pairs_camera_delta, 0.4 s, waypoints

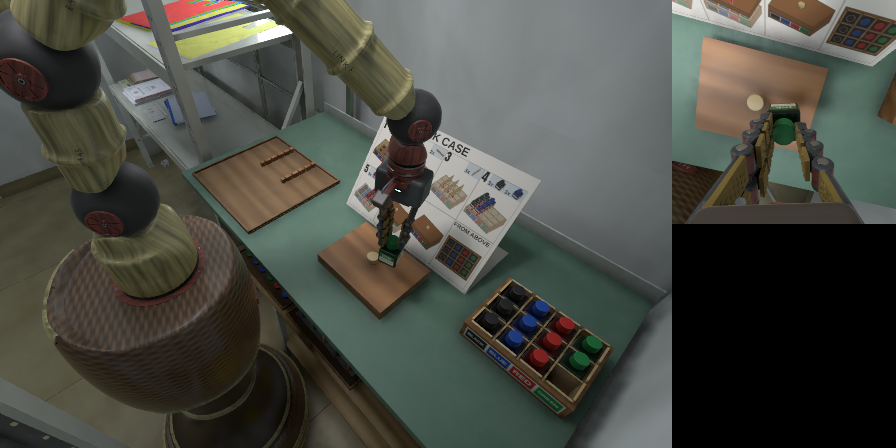R 122 27 735, 1 69 73, 84 39 -38, 25. Base. Camera 715, -2 -70 -72

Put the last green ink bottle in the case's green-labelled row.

position x=+119 y=+77 z=-71 rotation rx=-0.7 ry=+4.9 rz=+4.7 grip=-10
